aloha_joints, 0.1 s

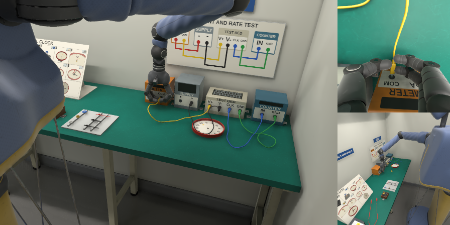R joints 89 46 -115 99 -63 -7 55, 750 -329 41, 4 0 -100, 7 100 0, 3, tips 0 -16 159, 15 8 160, -15 12 160. Torso joints 803. Base. Camera -487 -603 660, 87 15 -47, 19 -98 4
[1.555, 0.809, -2.006, 1.725, -1.107, -0.115, 0.968, 0.02, 0.000, -0.016, 0.159, 0.015, 0.008, 0.160, -0.015, 0.012, 0.160, 0.803, 0.000, 0.000, 0.000]

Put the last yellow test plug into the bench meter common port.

[1.553, 0.802, -2.003, 1.709, -1.105, -0.112, 0.961, 0.00, 0.000, 0.000, 0.149, 0.015, -0.004, 0.153, -0.015, -0.001, 0.153, 0.803, 0.000, 0.000, 0.001]
